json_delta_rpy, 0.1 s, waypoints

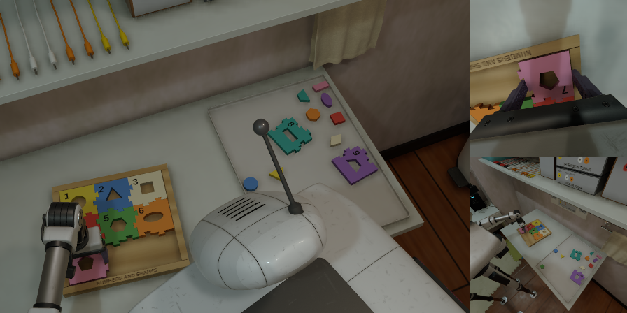R 600 163 37, 0 0 -100, 39 92 0, 87. Base. Camera -118 264 1426, 45 -34 -83, -60 -80 1

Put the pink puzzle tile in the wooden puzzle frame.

{"arm": {"position": {"x": 0.1, "y": -0.2, "z": -0.8}, "rotation": {"roll": 0.5, "pitch": 0.0, "yaw": 0.0}}, "base": {"forward": -0.9, "left": -0.6, "turn_left": 0.0}}
